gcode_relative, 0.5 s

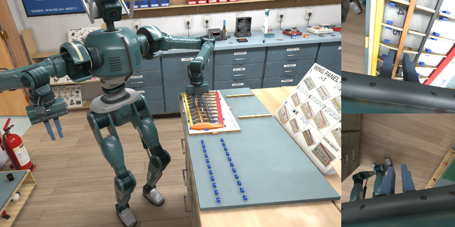R 340 -442 195, 1 0 -100, -16 -99 -1, 14. L 376 228 58, 0 1 -100, 64 77 1, 19. Base. Camera 1118 -589 637, -66 56 -49, 67 74 -6

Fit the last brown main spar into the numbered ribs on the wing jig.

T2 G91 G1 X-2.3 Y13.7 Z43.7
